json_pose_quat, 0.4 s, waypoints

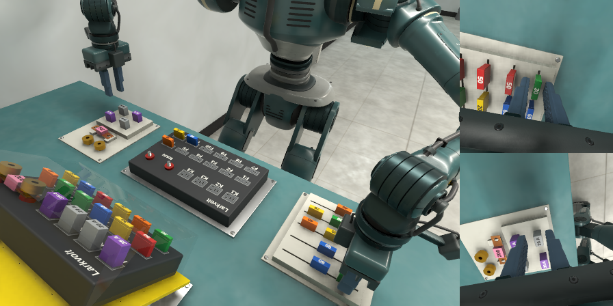R 349 -351 888, 0 0 -100, -100 0 0, 28. L 495 357 837, 0 0 -100, 100 0 0, 22. Base. Camera 815 303 1265, -68 -39 -61, -54 84 7
{"right": {"position": [0.349, -0.351, 0.888], "rotation": [0.002, 0.707, -0.708, 0.000], "gripper": 0.028}, "left": {"position": [0.495, 0.357, 0.837], "rotation": [0.001, 0.708, 0.706, 0.001], "gripper": 0.022}, "base": [0.000, 0.000, 0.000]}

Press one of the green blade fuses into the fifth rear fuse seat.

{"left": {"position": [0.494, 0.357, 0.837], "gripper": 0.000}}
